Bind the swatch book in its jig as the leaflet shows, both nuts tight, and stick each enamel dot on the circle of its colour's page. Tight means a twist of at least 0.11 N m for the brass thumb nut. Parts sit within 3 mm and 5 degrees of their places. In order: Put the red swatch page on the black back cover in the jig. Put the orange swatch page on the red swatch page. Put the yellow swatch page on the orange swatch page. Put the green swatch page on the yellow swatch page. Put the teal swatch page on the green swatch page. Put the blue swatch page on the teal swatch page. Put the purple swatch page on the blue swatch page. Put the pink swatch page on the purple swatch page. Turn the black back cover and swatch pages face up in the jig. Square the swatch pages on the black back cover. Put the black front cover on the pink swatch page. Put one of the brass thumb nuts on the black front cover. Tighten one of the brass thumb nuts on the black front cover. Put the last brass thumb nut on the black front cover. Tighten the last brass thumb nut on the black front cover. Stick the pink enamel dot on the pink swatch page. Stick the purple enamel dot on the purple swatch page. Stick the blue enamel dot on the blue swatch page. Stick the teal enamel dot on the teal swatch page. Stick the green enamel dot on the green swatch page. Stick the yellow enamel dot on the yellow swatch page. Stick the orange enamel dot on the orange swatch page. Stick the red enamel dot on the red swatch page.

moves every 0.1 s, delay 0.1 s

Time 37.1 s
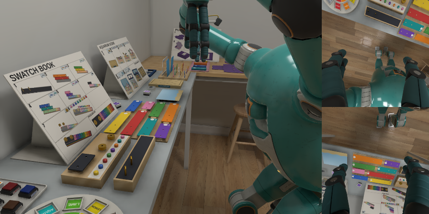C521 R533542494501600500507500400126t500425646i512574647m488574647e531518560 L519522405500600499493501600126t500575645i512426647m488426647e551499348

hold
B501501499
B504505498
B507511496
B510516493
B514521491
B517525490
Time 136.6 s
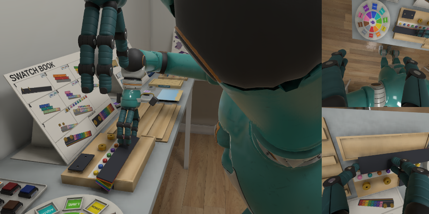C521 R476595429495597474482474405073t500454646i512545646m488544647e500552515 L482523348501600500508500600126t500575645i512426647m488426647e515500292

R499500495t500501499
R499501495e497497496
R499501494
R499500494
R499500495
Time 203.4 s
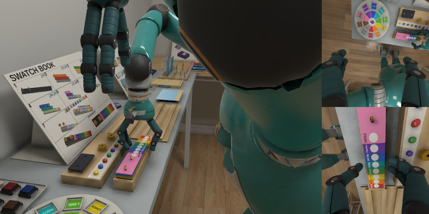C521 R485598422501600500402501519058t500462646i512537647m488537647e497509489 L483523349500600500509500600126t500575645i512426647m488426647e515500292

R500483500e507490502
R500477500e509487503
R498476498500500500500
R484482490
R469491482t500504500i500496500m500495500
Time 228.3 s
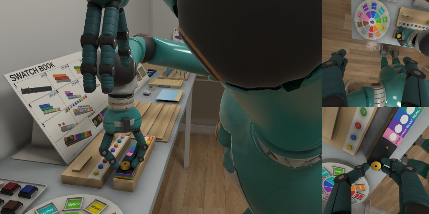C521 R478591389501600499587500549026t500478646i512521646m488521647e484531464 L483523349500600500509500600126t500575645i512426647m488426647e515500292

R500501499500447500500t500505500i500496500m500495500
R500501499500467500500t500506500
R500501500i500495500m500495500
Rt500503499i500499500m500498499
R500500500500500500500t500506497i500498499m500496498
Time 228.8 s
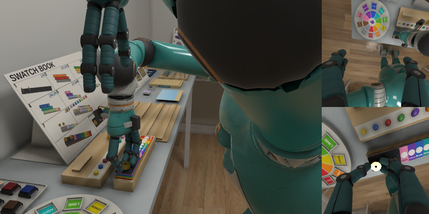C521 R478592389500600500543500590018t500482646i512517646m488518647e483534463 L483523349500600500509500600126t500575645i512426647m488426647e515500292

Rt500508496i500497498m500495497
R500500500500504500500t500506497m500495498
R500500501500525500500t500508497i500496499m500493498e501495500
R500500501500547500500t500511496i500494498m500490497
R500500501500556500500t500514494i500492497m500488496e502491502
R500500501500558500500i500492497
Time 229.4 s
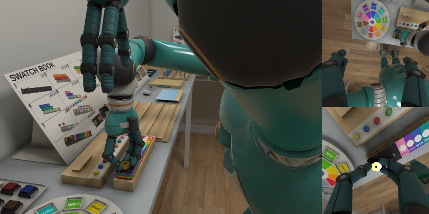C521 R478592389500600500564500576016t500483645i512516645m488518646e484532463 L483523349500600500509500600126t500575645i512426647m488426647e515500292

R500500501500558500500m500487496
R500500501500558500500t500513495e502492502
R501500501500559500500
R501500500500558501500e503489501
R501500500500558500500t500512495i500493498m500488496
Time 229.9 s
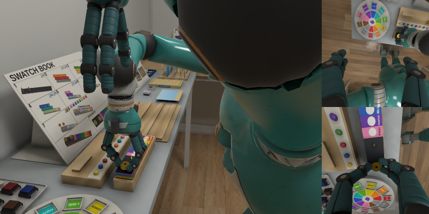C521 R478592390501600500594499465015t500484645i512515645m488517646e485528464 L483523349501600500509500600126t500575645i512426647m488426647e515500292

R501500500500559500500e503489499
R500499500500558500500i500494498m500489496
R501500500500557500500t500511496e503490499
R501500500500558500500i500494498
R500500500500558500500e504488497
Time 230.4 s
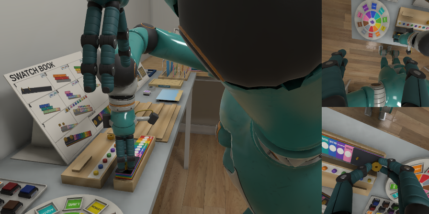C521 R479592390501600500511500401015t500484645i512515645m488517646e486522463 L483523349500600500509500600126t500575645i512426647m488426647e515500292

R500500500500558500500t500510496
R500500499500558500500i500495498m500490496e505487497
R501500499500558500500
R500500499500559500500m500490497
R500500499500559500500e506486495
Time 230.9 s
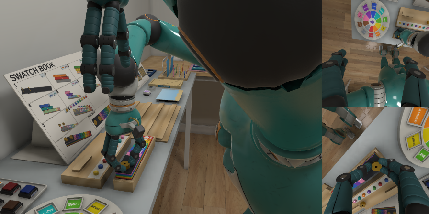C521 R479592389501600500416501446015t500484645i512515645m488517646e489516461 L483523349501600500509500600126t500575645i512426647m488426647e515500292

R500500500500558500500
R500500500500559501500m500489496e508484494
R500500500500559500500
R500500500499558500500e508485493
R499500500500558500500
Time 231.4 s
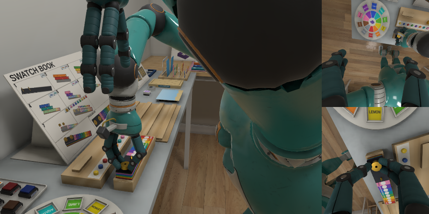C521 R479592389501600500415500552015t500484645i512515645m488517646e492508458 L483523348501600500509500600126t500575645i512426647m488426647e515500292

R500499500500558500500e510484490
R500499500500554500500
R500500500500533500500
R500500500500512500500
hold
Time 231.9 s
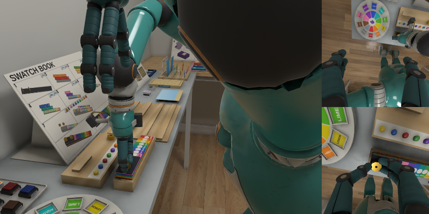C521 R478592389501600500492500600015t500484645i512515645m488517646e497501454 L483523349500600500509500600126t500575645i512426647m488426647e515500292

hold
Rt500508497i500496499m500492497
Rt500503499i500499500m500497499
Rt500499500i500501500m500501500
Rt500498500i500502500m500502500
Rt500497500i500503500m500503500
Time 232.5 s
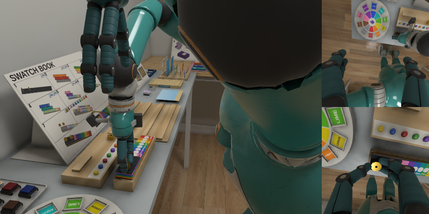C521 R478592389501600500494500600018t500482645i512516645m488519646e497501454 L483523349500600500509500600126t500575645i512426647m488426647e515500292

hold
Rm500501500
Rt500498500
R500500500500496500500t500498500i500502500
R500499500500475500500i500502501m500501500e497504504
R500498500500453500500t500499500i500502501
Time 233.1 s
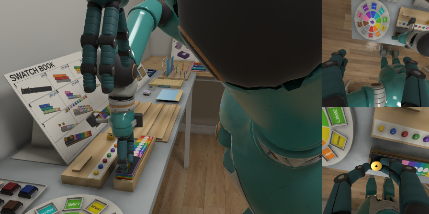C521 R479592389501600500492500600024t500479645i512519646m488521646e497501454 L483523349500600500509500600126t500575645i512426647m488426647e515500292

R501498500500444500500
R501500501500443500500i500501500e491515510
R501500501500442500500
R501500501500442500500e493513507
R500500501500442500500
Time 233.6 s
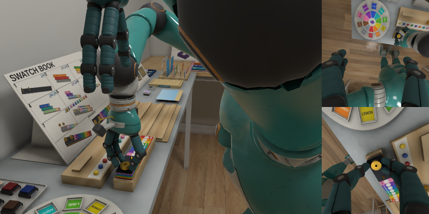C521 R479591389500600500411500546026t500478645i512521646m488522646e492509459 L483523349500600500509500600126t500575645i512426647m488426647e515500292

R500500501500442500500e493515505
R500501501501442500500
R500500501501441500500e495512504
R500500501500441500500
R499500501500442500500e496511504
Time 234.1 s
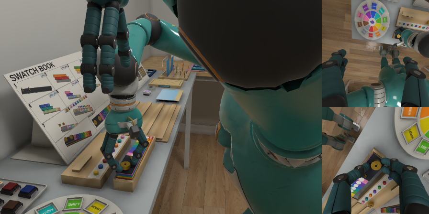C521 R479591389500600500420500440026t500478645i512521646m488522646e488516462 L483523349500600500509500600126t500575645i512426647m488426647e515500292

R499501501500442500500
R499500500500442500500e496511502
R499500500501442500500
R499500500501442500500e497510500
R499501500500442500500
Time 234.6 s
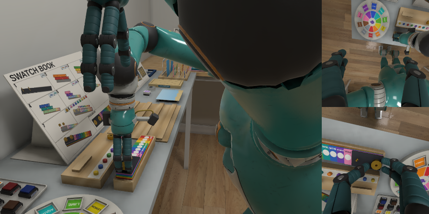C521 R479591390500600500518500402026t500478645i512521646m488522646e486523463 L483523349500600500509500600126t500575645i512426647m488426647e516500292

R500500500500442500500e498508502
R500500500501442500500
R499500499501442500500
R499500498500442500500e498507499
R500500499500442500500
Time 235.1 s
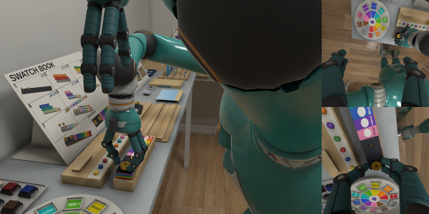C521 R478591390500600500596500473026t500478645i512521646m488522646e485529464 L483523349500600500509500600126t500575645i512426647m488426647e515500292

R500500499500441500500
R500501499500441500500e498509499
R500501499500442500500
R501501500500446500500t500504500i500496500m500496500e498505499
R500501500500466500500
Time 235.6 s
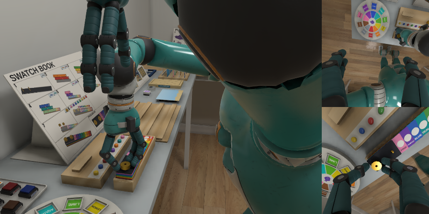C521 R478591389500600500568500574026t500478645i512521646m488522646e484533463 L483523349500600500509500600126t500575645i512426647m488426647e516500292

R500500500500489500500t500504500i500496500m500495500
Ri500499500m500499500
Rt500509497i500494498m500494498
Rt500515493i500490496m500489496
R500500500500504500500t500511495i500493497m500492497
